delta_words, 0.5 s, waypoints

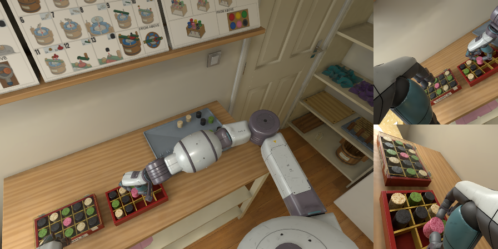R -223 953 430, -5 100 1, -96 -5 29, 16, tips 24 32 134, 26 82 135, 9 55 81. L -308 692 93, 1 100 1, 48 0 -88, 119, tips 21 14 152, 30 -130 154, 6 -130 154. Base. Camera 1024, 1 75 66, 100 -1 0

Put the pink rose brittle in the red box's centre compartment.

R right 1 down 17 away 1 tipaway 0 close 15t500502498i501496499m500500500 L near 1 B500500500
